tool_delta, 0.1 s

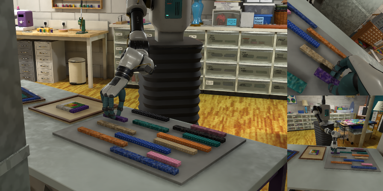R -105 434 1283, -1 100 -1, -64 -2 -77, 18, tips 15 30 124, 24 62 125, 7 62 125, -10 40 61, -21 40 55. Base. Camera 1316, 0 27 96, 100 0 0

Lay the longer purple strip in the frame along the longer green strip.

R489497488499500500486t501508497i499495499m500496499r500500498l500501498
